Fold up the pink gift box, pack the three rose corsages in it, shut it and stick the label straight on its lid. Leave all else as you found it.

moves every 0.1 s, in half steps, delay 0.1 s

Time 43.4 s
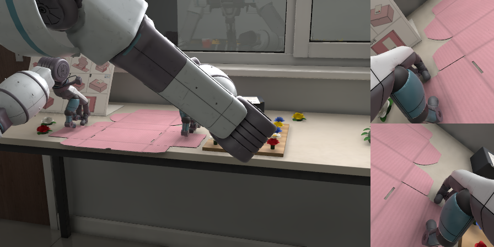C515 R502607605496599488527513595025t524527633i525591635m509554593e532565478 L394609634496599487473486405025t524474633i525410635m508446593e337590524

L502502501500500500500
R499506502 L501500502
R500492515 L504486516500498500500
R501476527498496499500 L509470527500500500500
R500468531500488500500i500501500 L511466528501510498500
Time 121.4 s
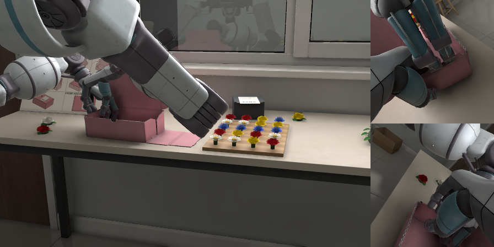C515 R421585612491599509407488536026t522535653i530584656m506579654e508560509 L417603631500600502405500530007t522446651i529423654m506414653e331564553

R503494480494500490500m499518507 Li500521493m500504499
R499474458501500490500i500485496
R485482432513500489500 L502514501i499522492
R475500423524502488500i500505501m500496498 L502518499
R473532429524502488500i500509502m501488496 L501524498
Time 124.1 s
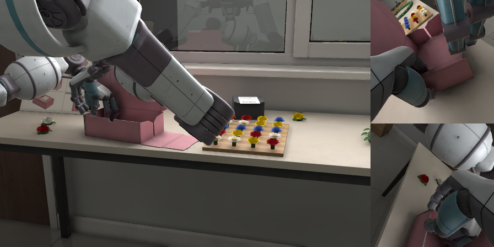C515 R416581605503598519412494546026t522535653i530580655m505583655e511563505 L418603632501600502404500530004t520445650i529423654m506417652e332564553

R512500540486500507500m500499499
R504500516495500503500
hold
hold
hold
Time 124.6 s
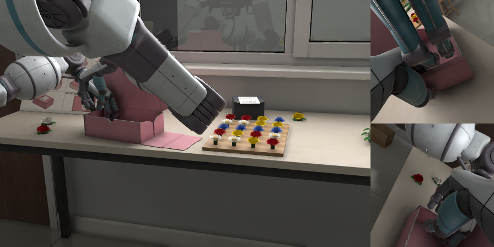C515 R418581612496600507411493546025t522535653i530580655m506581654e507559511 L418603632501600501404501530004t520445650i529423654m506417652e332564553

hold
hold
R499502502
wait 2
R500510500
R500516500
R502520501
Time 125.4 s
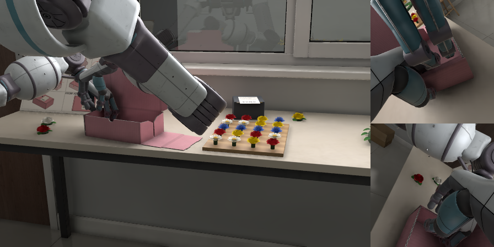C515 R418582612496600508411493546025t522535653i530580655m505581654e507560511 L418603632501600501404501530004t520445650i529423654m506417652e332564553

R501518502
R502522501 L497522495
R500524500 L497520495
R504532501
R504540499
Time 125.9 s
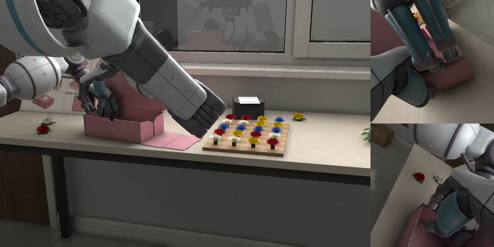C515 R418584612495600509412492546025t522535653i530581654m506580654e507561509 L418603631501600502404500530004t520445650i529423654m506417652e332564553

R507546498 L499520498
R507552498
R509556498i500500501m500501501
R509558498
Rm501502502
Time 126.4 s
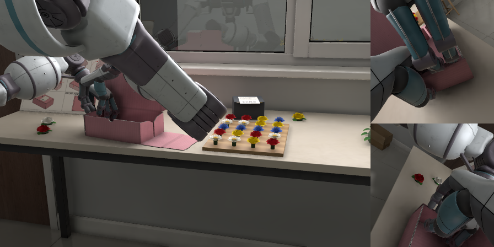C515 R418585612492599510412488546025t522535653i529582654m505580654e507563508 L417603631501600502404500529004t519445650i528423654m506417652e332563553

R506558500
hold
Ri501498502
Lt505480492i501519494
Rm500503502 L499516498t504486494i501515495m500499500
R504556499495500488500i500496500m499505502 L499512498t504490497i501513496m500497501
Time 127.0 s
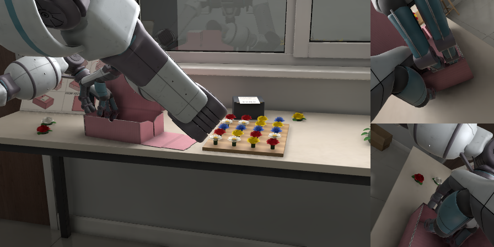C515 R419585612491599510412488546025t522535653i530583655m507578654e508563507 L417603631501600502404500529004t519445650i529423654m506417652e332564553

Rm499506502 L499510498t504493498i500511497m500497501
R504558499 L498506499t504495499i500510497m500497501
R506560500i500495500 Lt505496499i500508498m500497501
Rm499507503 Lt505497499i500507498
R506562500i500494499m499508503 Lt504498499
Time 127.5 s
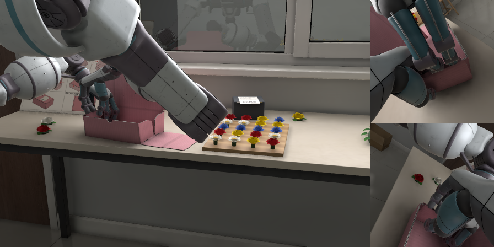C515 R419585612491599510412487546025t522535653i530583656m506578654e508563507 L417603631500600502405500530008t519446651i529422655m506412653e332564553

Li500506498m500499500
Lt502497499
Ri501493499m499509503 Lt502494499i500508498m500501500
Ri501492498 Lt503492498i500509498
hold
Rm499510504
Ri500491499m499511504 Lt502496499i500508498
Ri500490499 L501508504t502498499i500507498m500499500
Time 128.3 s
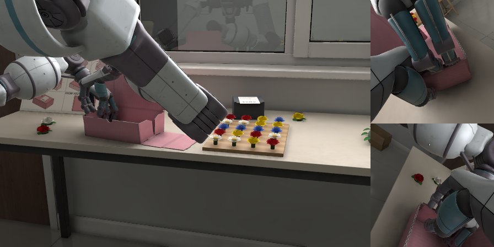C515 R419585612491599511412487546025t522535653i530583654m506578653e508563507 L417603631500600502405500530008t521446651i529422655m506413654e331564553

Rm499512505 Lt502499499i500506498
Ri500489499 Lt502500500i500505499m500498500
R504564499i500488498m499512505 Lt502498500
R506568500m499513505 Lt502495499i500506499m500501500
R506572500i500487498 Lt501494498i500506498
R506576500m499514505 Lt501495498m500501500
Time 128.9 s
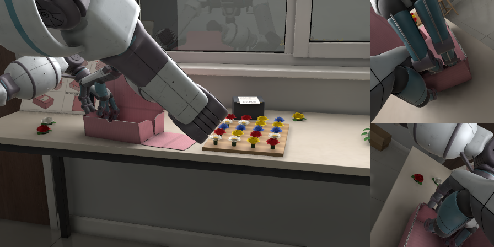C515 R419585612491599511412487546025t522535653i530583655m506579653e508564507 L417603630500600502405499530010t521448652i529423655m506411654e332564553

R506580500 Lt501497499i500505498
R509582498i500486497m499515505 Lt501498500
R509584498 Li500504499m500499500
Ri500485497m499516506 Lt502497499
hold
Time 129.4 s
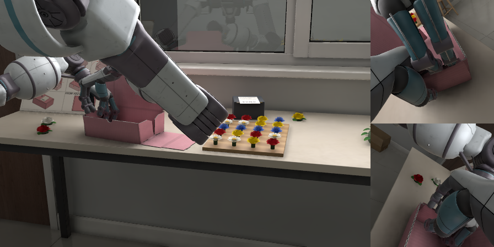C515 R419585612489599512413485546025t522535653i530583655m506579653e508564506 L417602630500600502405499530010t520448652i529423655m506412654e332564553

Ri500484497 Lt502498499
R502508509498500499500i500483496m499517506 Li500504499
hold
Ri499482495 L500506506
Ri499499499m500499499 L499502502500500500500
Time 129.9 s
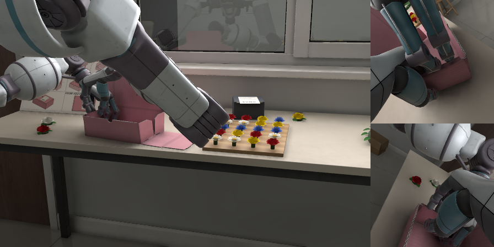C515 R419585613486598512413482547025t522535653i530572653m505590658e508565505 L417604631500600501405499530010t522448652i530423655m506411654e331564553

Ri500510503m501492498
Ri500512503m501489497
R500504500i500509502m501488496 Lt500495498i500505499
R500502500500500500500i500508502m500488496 Lt500490497i500508498m500502500
R498492501i500509502m500487495 L500502500500504500500t502480492i500515496m500506499
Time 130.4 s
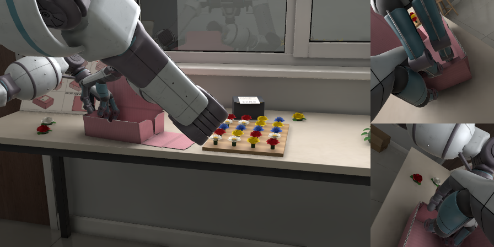C515 R419585613489599512413485546026t522535653i530574653m506589657e508564506 L417603631500600501405500530010t522448652i530423655m506411654e332564553

R496478501i501510502m500486495 L499502498500506500500t503472487i499521493m500509498
R496470501i501510502m500488495 L499502498500508500500i499522492
R496470501i500501500m501500500 L499504496500508500500t504473487
R495468503i500497500m500504502 L501504496500508500500i500522491
R498466501m500505503 L501504496499506502500i500522492
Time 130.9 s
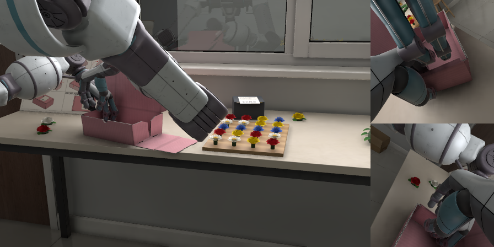C515 R418580613489599512413485546024t522535653i530584655m506575652e508562508 L417603631500600501406500535004t520445651i529423655m506417653e332563554

R504458499
R518456496501498498500
R544468491503494497500m500501500 L500502500500502500500
R568490485506490493500 L496502499500500500500
R584502481506490493500 L482502499500494500500
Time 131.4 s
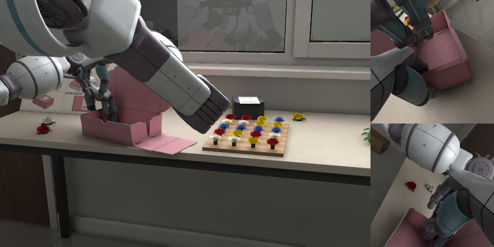C515 R424570612491599513411486544025t522535653i530581655m506580655e514557508 L417603631500600501407500537004t521445651i531424655m506417653e332563554

R584502481506490493500 L469502500500488500500
R582504480506490493500 L459502499500484500500
R580504480506490493500 L459502499500484500500
R581504482506490491500 L461504500499484502500
R579502482506490491500e547480465 L469504500501486502500
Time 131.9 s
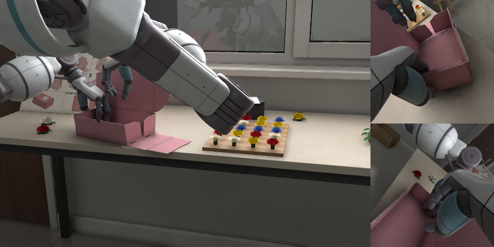C515 R443570608495598518407488535025t522535653i530581655m506581655e524556500 L410603630501600501404500528004t520445651i531424655m506416653e325565551

R571504484504490493500 L481510501
R555504488503492497500 L492516500500496500500
R528504495501496498500 L498524499
L498528499
Lt505475488i498523491m500506498
